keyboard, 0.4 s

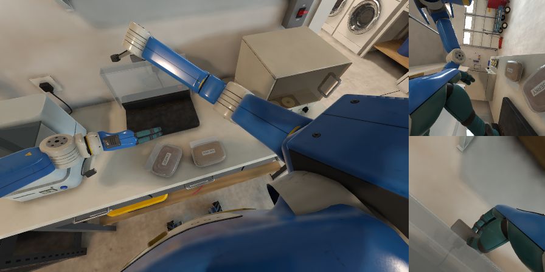R -245 383 623, -11 92 38, -26 -40 88, 11, tips 17 32 124, 21 58 124, 4 58 125. L -214 487 301, 29 69 66, -93 37 3, 96, tips 15 19 118, 21 -114 119, 4 -117 118. Camera 688, 0 85 52, 100 0 0

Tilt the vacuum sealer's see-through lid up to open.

R> r3 s1 z9 thumb 1 -13 2 index 0 10 1 middle 0 11 2 L> d25 f69 s22 e9 j13 thumb -1 0 0 index 0 1 1 middle 0 -1 1
